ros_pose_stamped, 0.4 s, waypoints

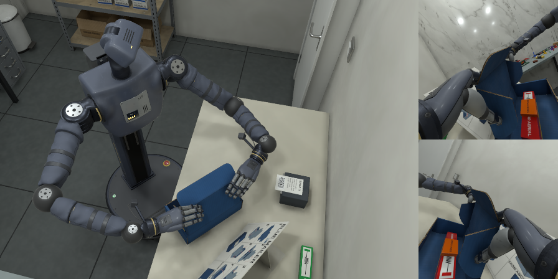R 596 -81 190, 8 68 -73, 33 67 66, 92, tips 14 -7 124, 20 99 125, 4 100 126, -12 100 121, -28 100 105. L 609 118 191, 6 -66 -74, -37 68 -64, 93, tips 14 9 124, 21 -99 126, 4 -99 126, -13 -100 122, -28 -99 105. Base. Camera 1076 -374 1437, -46 37 -81, 61 79 1
right_pose: {position: {x: 0.5956, y: -0.0813, z: 0.1900}, orientation: {x: -0.169, y: -0.914, z: -0.367, w: 0.024}}
right_gripper: {position: 0.0918}
right_thumb: {thumb_x: 0.0144, thumb_y: -0.0074, thumb_z: 0.1242}
right_index: {index_x: 0.0203, index_y: 0.0993, index_z: 0.1255}
right_middle: {middle_x: 0.0042, middle_y: 0.0995, middle_z: 0.1256}
right_ring: {ring_x: -0.0124, ring_y: 0.0995, ring_z: 0.1214}
right_little: {little_x: -0.0279, little_y: 0.0996, little_z: 0.1049}
left_pose: {position: {x: 0.6087, y: 0.1180, z: 0.1911}, orientation: {x: 0.185, y: -0.916, z: 0.355, w: 0.038}}
left_gripper: {position: 0.0930}
left_thumb: {thumb_x: 0.0139, thumb_y: 0.0090, thumb_z: 0.1237}
left_index: {index_x: 0.0209, index_y: -0.0990, index_z: 0.1256}
left_middle: {middle_x: 0.0036, middle_y: -0.0991, middle_z: 0.1255}
left_ring: {ring_x: -0.0128, ring_y: -0.0995, ring_z: 0.1220}
left_little: {little_x: -0.0277, little_y: -0.0986, little_z: 0.1054}
base: {forward: 0.0000, left: 0.0000, turn_left: 0.000}

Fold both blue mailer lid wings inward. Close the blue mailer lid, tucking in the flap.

right_pose: {position: {x: 0.5434, y: -0.0793, z: 0.1612}, orientation: {x: -0.117, y: -0.911, z: -0.383, w: -0.097}}
right_gripper: {position: 0.0891}
right_thumb: {thumb_x: 0.0155, thumb_y: -0.0051, thumb_z: 0.1251}
right_index: {index_x: 0.0216, index_y: 0.0987, index_z: 0.1254}
right_middle: {middle_x: 0.0042, middle_y: 0.0997, middle_z: 0.1256}
right_ring: {ring_x: -0.0123, ring_y: 0.0989, ring_z: 0.1216}
right_little: {little_x: -0.0279, little_y: 0.0998, little_z: 0.1052}
left_pose: {position: {x: 0.5513, y: 0.1193, z: 0.1620}, orientation: {x: 0.134, y: -0.909, z: 0.384, w: -0.091}}
left_gripper: {position: 0.0877}
left_thumb: {thumb_x: 0.0159, thumb_y: 0.0040, thumb_z: 0.1247}
left_index: {index_x: 0.0209, index_y: -0.0991, index_z: 0.1256}
left_middle: {middle_x: 0.0036, middle_y: -0.0993, middle_z: 0.1255}
left_ring: {ring_x: -0.0127, ring_y: -0.0997, ring_z: 0.1220}
left_little: {little_x: -0.0283, little_y: -0.0998, little_z: 0.1053}
